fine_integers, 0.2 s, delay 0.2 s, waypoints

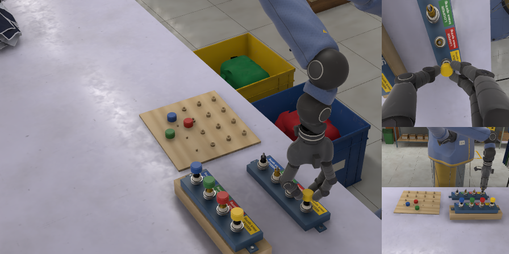R 699 -372 995, 0 1 -100, -56 83 1, 18, tips 0 -21 176, 15 20 178, -15 20 178. Base. Camera 1848 -162 2124, -71 -32 -62, -38 92 -4
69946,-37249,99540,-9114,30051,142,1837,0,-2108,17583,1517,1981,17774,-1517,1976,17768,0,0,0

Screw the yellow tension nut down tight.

69773,-37283,99576,3089,31256,135,382,0,-1181,17235,1517,1290,17548,-1517,1159,17550,2,-2,-3
